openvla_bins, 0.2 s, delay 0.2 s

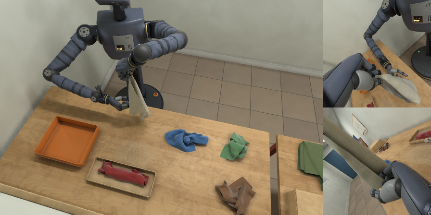R -191 -48 1274, 91 -27 31, 40 78 -49, 6, tips 15 32 125, 16 61 125, 6 44 75, -10 40 66, -22 39 59. L -163 -160 1009, 1 53 85, 91 34 -23, 0, tips 14 -41 125, 23 -51 126, 4 -48 126, -12 -47 122, -27 -49 109. Base. Camera 1219, -1 -53 -85

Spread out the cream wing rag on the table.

129 128 127 128 128 128 0 128 131 128 129 124 128 128 128 128 128 128 128 128 128 128 128 128 128 128 128 128 0 128 128 128 128 128 128 128 128 128 128 128 128 128 128 128 128 128 128
